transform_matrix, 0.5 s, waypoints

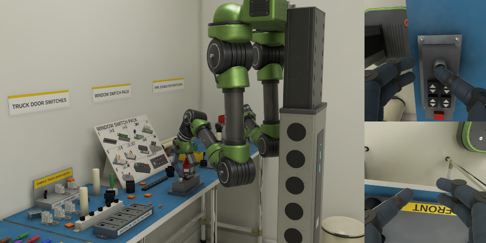R 274 -493 52, 0 0 -100, -21 98 0, 30, tips 0 -24 145, 12 23 147, -12 23 147. L 341 50 76, -10 5 -99, 99 -13 -11, 25, tips 0 21 145, 12 -21 146, -12 -20 147. Base. Camera -397 1456 545, 46 -87 -16, -88 -47 -1
right matrix: -0.977 -0.211 0.004 0.274 -0.211 0.977 0.000 -0.493 -0.004 -0.001 -1.000 0.052; gripper: 0.030; thumb: 0.000 -0.024 0.145; index: 0.012 0.023 0.147; middle: -0.012 0.023 0.147
left matrix: 0.130 0.986 -0.103 0.341 0.991 -0.125 0.053 0.050 0.039 -0.109 -0.993 0.076; gripper: 0.025; thumb: 0.000 0.021 0.145; index: 0.012 -0.021 0.146; middle: -0.012 -0.020 0.147
base: 0.000 0.000 0.000

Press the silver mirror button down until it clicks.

right matrix: -0.977 -0.211 0.003 0.274 -0.211 0.977 0.000 -0.493 -0.003 -0.001 -1.000 0.052; gripper: 0.031; index: 0.012 0.022 0.147
left matrix: 0.130 0.986 -0.107 0.340 0.991 -0.125 0.054 0.050 0.040 -0.113 -0.993 0.061; gripper: 0.026; thumb: 0.000 0.023 0.146; index: 0.012 -0.022 0.146; middle: -0.012 -0.020 0.146
